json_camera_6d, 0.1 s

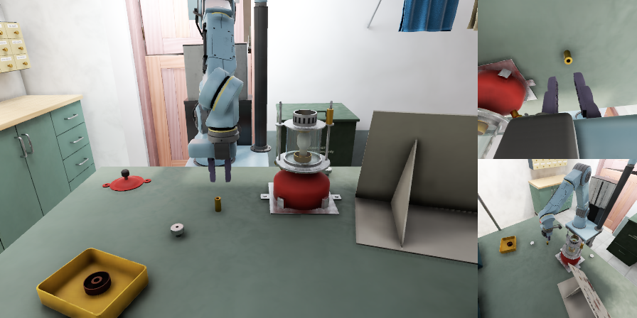R -31 40 716, 3 92 38, -100 1 7, 24. Base. Camera 405, -3 -92 -39
{"arm": {"position": [-0.031, 0.040, 0.716], "rotation": [-0.059, 0.383, -0.922, -0.998, 0.007, 0.067], "gripper": 0.024}, "base": [0.000, 0.000, 0.000]}

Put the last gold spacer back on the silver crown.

{"arm": {"position": [-0.039, 0.064, 0.725], "rotation": [-0.060, 0.381, -0.923, -0.998, 0.005, 0.066], "gripper": 0.024}, "base": [0.000, 0.000, 0.000]}
